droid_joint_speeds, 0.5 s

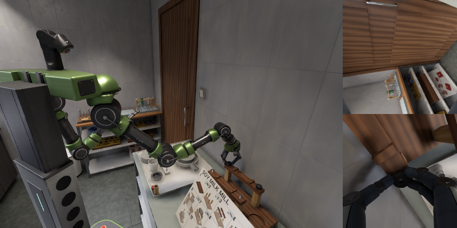R joints 49 38 77 -10 -76 -166, 497 -730 174, 0 0 -100, -44 90 0, 18, tips 0 -18 142, 12 15 145, -12 18 145. L joints -18 5 127 -2 -101 -2, 598 57 251, 90 -28 -33, -30 14 -94, 126, tips 0 103 127, 12 -102 129, -12 -102 129. Torso joints 618. Base. Camera -381 -786 805, 83 43 -36, 46 -89 -1

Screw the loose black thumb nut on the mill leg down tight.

[-0.13, 0.28, -0.52, -0.90, -0.63, 1.73, 0.98, 0.000, 0.004, -0.001, 0.000, -0.005, -0.003, 0.000, -0.006, -0.003, 0.00, 0.00, 0.00, 0.00, 0.00, 0.00, 0.00, 0.000, 0.000, 0.000, 0.000, 0.000, 0.000, 0.000, 0.000, 0.000, 0.000, 0.000, 0.000, 0.000]
